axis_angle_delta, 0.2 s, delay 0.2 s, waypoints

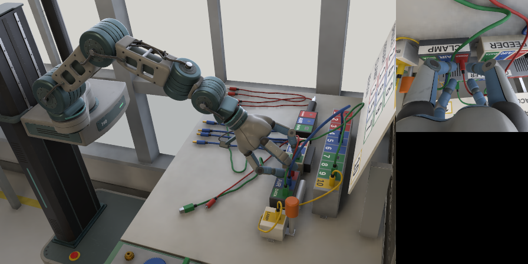R 819 -128 947, 71 6 -71, 50 67 55, 40, tips 0 -29 158, 25 0 158, 0 31 159, -31 0 159. Base. Camera 983 -901 1634, -37 72 -59, 92 38 -12

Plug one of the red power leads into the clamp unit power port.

position: -3.0 -1.4 2.1; rotation: -0.49 0.33 0.81 12.4; gripper: 0.0; thumb: 0.0 2.6 -1.3; index: -3.3 0.0 -2.0; middle: 0.0 -3.9 -2.1; ring: 4.0 0.0 -2.1
base: 0.1 0.0 0.0
